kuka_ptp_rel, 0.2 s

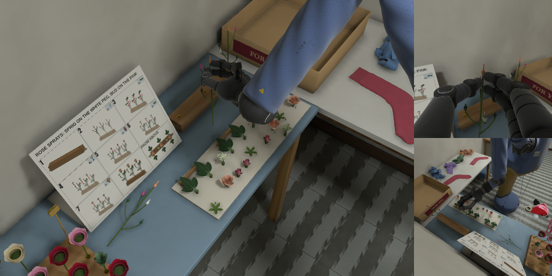R joints -13 135 -44 125 -56 -58 -46, 370 -981 262, 16 -95 -25, -98 -13 -13, 0, tips 0 -12 176, 15 10 178, -15 10 179. Torso joints 622. Base. Camera 730 -61 1183, -22 -58 -78, -94 35 0

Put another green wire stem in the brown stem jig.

PTP_REL {A1 -3.25, A2 0.97, A3 -7.21, A4 -0.71, A5 13.44, A6 -9.73, A7 -8.26}
SET_base({forward 0.1, left 0.1, turn_left 0.04})
